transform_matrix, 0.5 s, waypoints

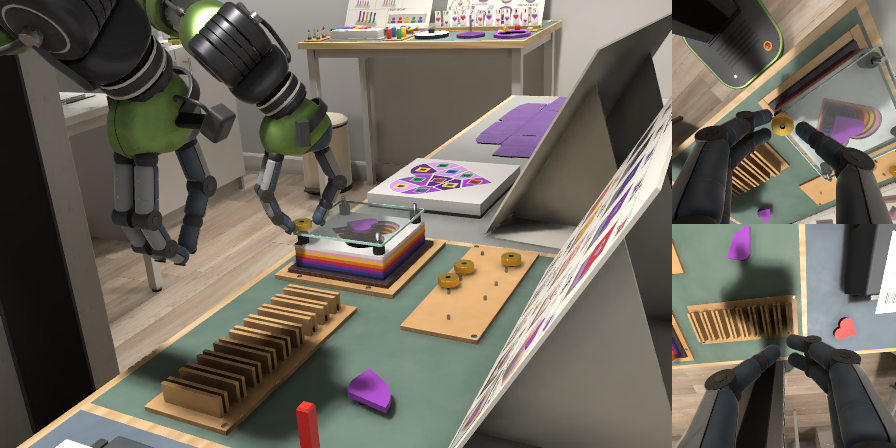R 407 -176 172, 0 0 -100, -1 -100 0, 7, tips 0 -13 145, 12 11 146, -12 11 146. L 346 120 80, -1 -3 -100, 68 73 -3, 25, tips 0 21 145, 12 -21 147, -12 -21 146. Base. Camera 850 -637 414, -48 80 -36, 87 49 -8
right matrix: 1.000 -0.008 0.004 0.407 -0.008 -1.000 0.002 -0.176 0.004 -0.002 -1.000 0.172; gripper: 0.007; thumb: 0.000 -0.013 0.145; index: 0.012 0.011 0.146; middle: -0.012 0.011 0.146
left matrix: -0.729 0.684 -0.013 0.346 0.685 0.729 -0.025 0.120 -0.008 -0.027 -1.000 0.080; gripper: 0.025; thumb: 0.000 0.021 0.145; index: 0.012 -0.021 0.147; middle: -0.012 -0.021 0.146
base: 0.000 0.000 0.000

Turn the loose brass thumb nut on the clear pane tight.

right matrix: 1.000 -0.003 -0.001 0.407 -0.003 -1.000 0.006 -0.176 -0.001 -0.006 -1.000 0.171; thumb: 0.000 -0.012 0.145; index: 0.012 0.010 0.146; middle: -0.012 0.010 0.146
left matrix: -0.884 -0.466 0.035 0.343 -0.467 0.884 -0.040 0.121 -0.012 -0.052 -0.999 0.082; gripper: 0.029; thumb: 0.000 0.023 0.145; index: 0.012 -0.023 0.147; middle: -0.012 -0.023 0.147
base: 0.000 0.000 0.001
